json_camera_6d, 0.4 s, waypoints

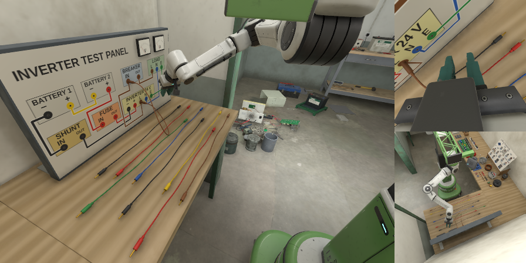R -165 -203 931, -37 39 84, 82 -29 49, 24. Base. Camera 518, 5 -82 -57
{"arm": {"position": [-0.165, -0.203, 0.931], "rotation": [-0.434, -0.876, 0.211, 0.821, -0.288, 0.492], "gripper": 0.024}, "base": [0.000, 0.000, 0.000]}

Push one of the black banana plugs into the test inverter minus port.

{"arm": {"position": [-0.131, -0.200, 0.989], "rotation": [-0.093, -0.938, 0.334, 0.987, -0.044, 0.152], "gripper": 0.024}, "base": [0.000, 0.000, 0.000]}
